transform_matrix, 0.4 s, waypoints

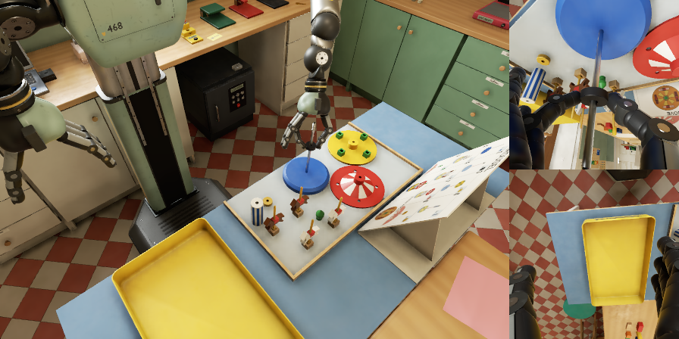R 425 -297 397, 0 0 -100, 0 100 0, 126, tips 0 -75 145, 23 74 147, 0 74 147, -23 74 147. L 488 281 155, 40 -37 -84, 61 79 -6, 25, tips 0 22 145, 23 -78 145, 0 -21 146, -23 -80 144. Base. Camera 913 -256 811, -52 40 -76, 62 78 -2
right matrix: -1.000 0.000 -0.002 0.425 0.000 1.000 -0.001 -0.297 0.002 -0.001 -1.000 0.397; gripper: 0.126; thumb: 0.000 -0.075 0.145; index: 0.023 0.074 0.147; middle: 0.000 0.074 0.147; ring: -0.023 0.074 0.147
left matrix: -0.682 0.614 0.397 0.488 0.492 0.787 -0.372 0.281 -0.541 -0.058 -0.839 0.155; gripper: 0.025; thumb: 0.000 0.022 0.145; index: 0.023 -0.078 0.145; middle: 0.000 -0.021 0.146; ring: -0.023 -0.080 0.144
base: 0.000 0.000 0.000

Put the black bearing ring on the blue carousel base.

right matrix: -1.000 0.000 -0.001 0.424 0.000 1.000 0.000 -0.297 0.001 0.000 -1.000 0.397
left matrix: -0.676 0.614 0.407 0.488 0.497 0.788 -0.363 0.281 -0.544 -0.044 -0.838 0.089; gripper: 0.011; thumb: 0.000 0.014 0.142; middle: 0.000 -0.007 0.142; ring: -0.023 -0.078 0.145
base: 0.000 0.001 0.001
